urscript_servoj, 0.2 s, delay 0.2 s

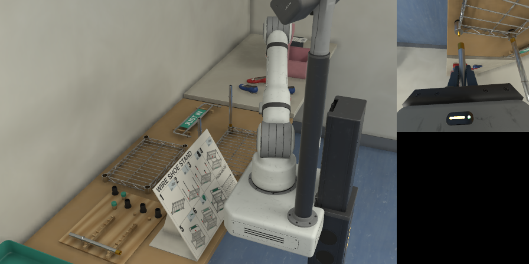R joints 72 46 119 3 -35 -1, 242 -592 162, 21 -74 -64, 96 27 0, 15. Torso joints 592. Base. Camera -276 1255 1196, 37 -77 -51, -91 -42 -3
servoj([1.2629, 0.8034, 2.0704, 0.0444, -0.6045, -0.0210])
rq_move(219)
set_torso([0.592])
set_base([0.000, 0.000, 0.0000])

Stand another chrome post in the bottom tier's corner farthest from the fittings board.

servoj([1.2832, 0.9021, 1.9896, -0.0081, -0.6301, 0.0053])
rq_move(254)
